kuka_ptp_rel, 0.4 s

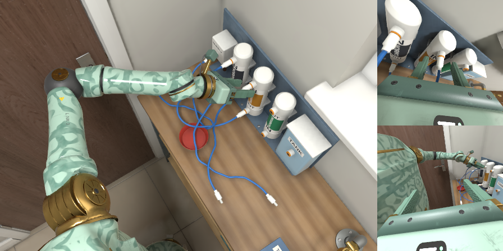R joints 28 44 -15 133 -75 75 -70, 310 -88 366, -21 98 -7, 98 21 3, 110. L joints 34 82 -38 113 -142 34 58, 554 408 233, 84 -15 -52, 9 -91 41, 55. Torso joints 330. Base. Camera 248 21 1103, 12 37 -92, 90 -43 -6

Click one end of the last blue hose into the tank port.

R: PTP_REL {A1 -0.06, A2 0.03, A3 0.06, A4 0.08, A5 0.02, A6 -0.02, A7 0.02}
L: PTP_REL {A1 -0.51, A2 1.73, A3 0.12, A4 1.29, A5 0.56, A6 -0.52, A7 0.43}
L: GRIP(58.4)
